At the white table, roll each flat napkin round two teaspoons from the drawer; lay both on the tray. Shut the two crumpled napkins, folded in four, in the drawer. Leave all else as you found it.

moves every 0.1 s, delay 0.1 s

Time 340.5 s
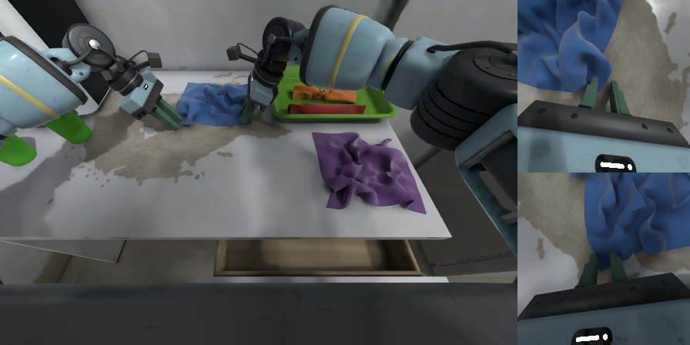C557 R490588355454589500499500600022e567533298 L446589348547588501500501400022e387548278 E500557

hold
hold
L500499500
L500498500499500501500
L500497502
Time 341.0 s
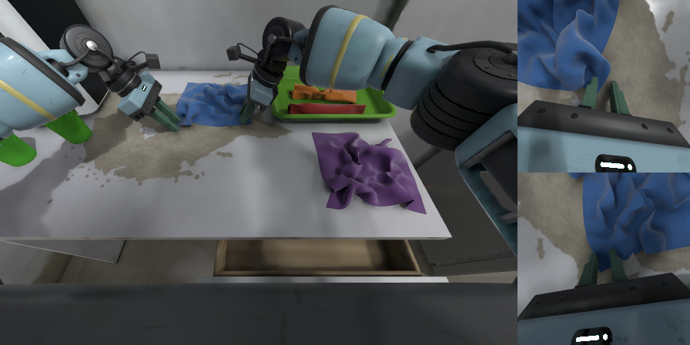C557 R490588354454589500499500600022e567533298 L446588347547588500500500400022e387548278 E500557

L500497504
L501498506
L501500507
L500502505
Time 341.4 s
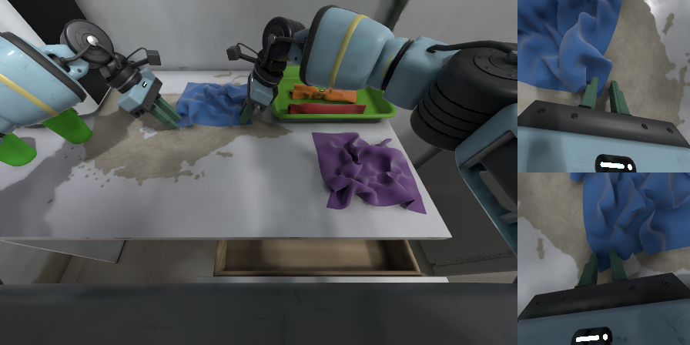C557 R490588355454589500499500600022e567533298 L446587349547588500500500400022e389547279 E500557

L500503503
hold
L500501500
hold
